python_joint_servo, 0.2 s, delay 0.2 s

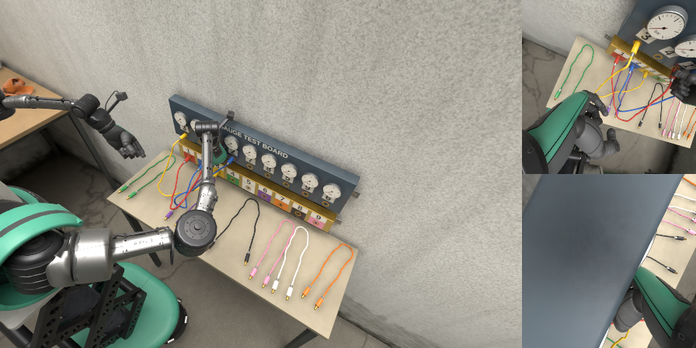R joints 74 44 -67 85 73 -83 136, 592 -179 219, 28 68 -67, 3 -71 -71, 0, tips 14 41 103, 18 64 107, 6 45 62, -10 44 56, -22 42 51. L joints 79 45 -76 118 85 -67 131, 402 -33 269, -20 -86 -46, -51 -31 80, 15, tips 17 -26 106, 17 -68 108, 6 -43 74, -10 -40 66, -21 -39 59. Torso joints 319. Base. Camera 49 -645 967, 58 26 -77, 50 -86 8
right.servo_j([1.297, 0.775, -1.161, 1.481, 1.271, -1.451, 2.376])
right.gripper.move(0.000)
right.move_thumb(0.014, 0.041, 0.103)
right.move_index(0.018, 0.064, 0.107)
right.move_middle(0.006, 0.045, 0.062)
right.move_ring(-0.010, 0.044, 0.056)
right.move_little(-0.022, 0.042, 0.051)
left.servo_j([1.382, 0.788, -1.324, 2.061, 1.479, -1.165, 2.286])
left.gripper.move(0.015)
left.move_thumb(0.017, -0.026, 0.106)
left.move_index(0.017, -0.068, 0.108)
left.move_middle(0.006, -0.043, 0.074)
left.move_ring(-0.010, -0.040, 0.066)
left.move_little(-0.021, -0.039, 0.059)
torso.move(0.319)
base.move(0.000, 0.000, 0.000)

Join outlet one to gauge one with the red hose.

right.servo_j([1.319, 0.722, -1.161, 1.394, 1.263, -1.447, 2.337])
right.move_thumb(0.023, 0.066, 0.083)
right.move_index(0.025, 0.031, 0.083)
left.move_thumb(0.017, -0.026, 0.107)
left.move_index(0.017, -0.067, 0.108)
left.move_ring(-0.010, -0.041, 0.066)
